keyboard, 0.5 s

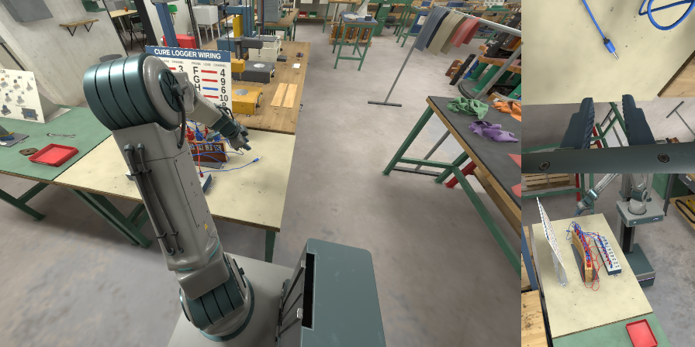R -59 508 644, 38 82 42, -28 -33 90, 28. Base. Head -77 47. Camera 680, 0 73 68, 100 0 0

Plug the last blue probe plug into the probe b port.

> d27 f58 w64 k6 q13 l14
